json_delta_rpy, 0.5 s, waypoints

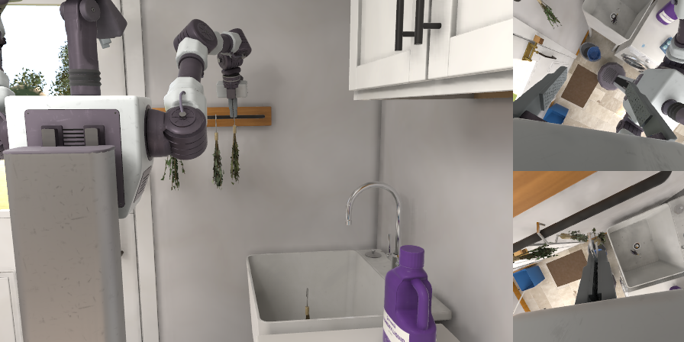R 652 -358 898, 37 -5 -93, -14 -99 0, 3. L 356 20 1129, 13 -31 -94, -96 -28 -4, 104. Camera -876 -302 932, 98 -9 -15, -9 -100 -1

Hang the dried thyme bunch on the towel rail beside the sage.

{"right": {"position": {"x": 31.8, "y": -1.7, "z": -3.0}, "rotation": {"roll": 0.1, "pitch": -0.1, "yaw": 0.0}, "grip": 0.00}, "left": {"position": {"x": 0.8, "y": -1.2, "z": -0.1}, "rotation": {"roll": 0.0, "pitch": 0.1, "yaw": 0.0}}}
